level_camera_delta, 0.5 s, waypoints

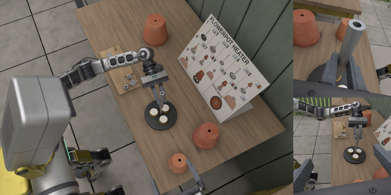R 51 735 108, -31 35 88, 88 -25 41, 110. L 36 917 436, 31 48 -82, -94 1 -35, 17. Base. Camera 1079, -3 90 44, 100 3 0

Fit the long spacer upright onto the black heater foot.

R500500500 L500573500500500500491 B500500500
